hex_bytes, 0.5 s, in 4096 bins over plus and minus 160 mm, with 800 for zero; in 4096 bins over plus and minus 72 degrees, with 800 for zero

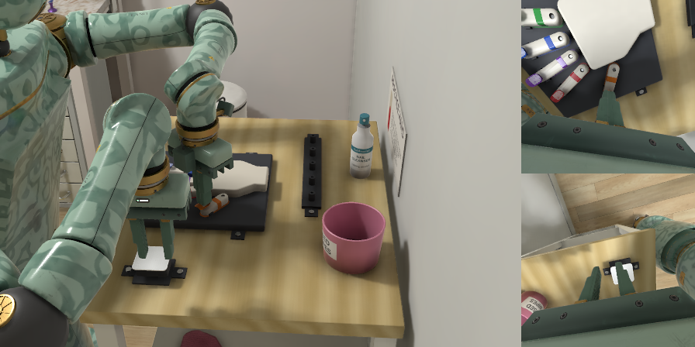R -162 624 717, 1 100 1, -100 1 8, 27. L -109 672 908, 1 100 0, 73 -1 -68, 0. Base. Camera 725, -1 57 82, 100 2 0

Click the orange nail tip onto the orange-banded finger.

800800800800800800C127F98008B6800800800FFF800800800
